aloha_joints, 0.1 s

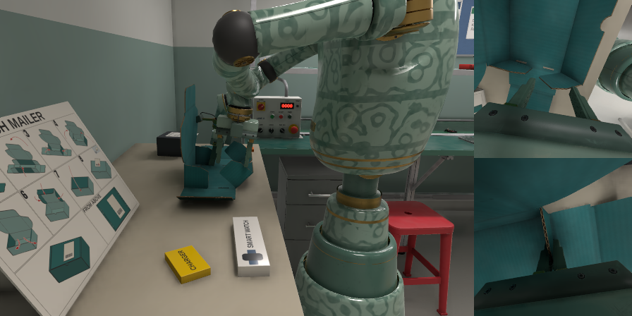R joints 60 43 -90 101 66 -77 89, 451 -202 17, 26 0 -96, 3 -100 1, 4. L joints 84 15 -111 108 90 -86 34, 369 26 90, 13 0 -99, -99 1 -13, 68. Torso joints 384. Base. Camera 333 938 361, 2 -96 -28, -100 -3 1
[1.471, 0.262, -1.936, 1.877, 1.564, -1.498, 0.600, 0.62, 1.042, 0.747, -1.578, 1.759, 1.150, -1.351, 1.551, 0.03, 0.384, 0.000, 0.000, 0.000]

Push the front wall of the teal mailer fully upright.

[1.471, 0.256, -1.897, 1.760, 1.667, -1.481, 0.450, 0.56, 1.027, 0.731, -1.583, 1.724, 1.133, -1.323, 1.534, 0.05, 0.383, 0.000, 0.000, 0.000]
